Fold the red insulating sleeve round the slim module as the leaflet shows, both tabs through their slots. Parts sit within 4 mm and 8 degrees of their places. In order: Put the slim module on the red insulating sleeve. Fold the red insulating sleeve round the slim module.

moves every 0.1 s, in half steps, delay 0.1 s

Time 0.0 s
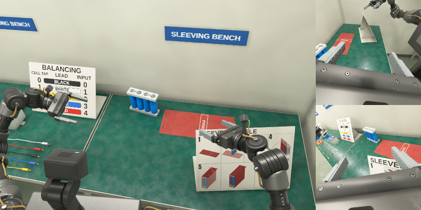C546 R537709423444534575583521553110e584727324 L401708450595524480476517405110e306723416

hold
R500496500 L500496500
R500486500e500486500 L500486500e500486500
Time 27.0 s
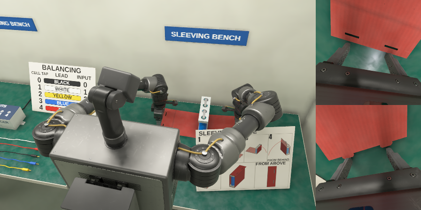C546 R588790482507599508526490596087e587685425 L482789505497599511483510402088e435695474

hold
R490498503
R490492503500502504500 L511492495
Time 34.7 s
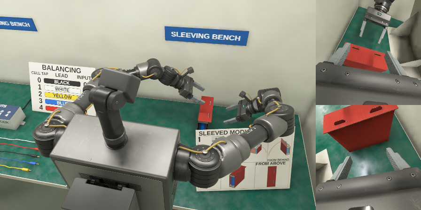C546 R569765486426564523530500595087e597691412 L540734493581557489487500401087e424691479

done
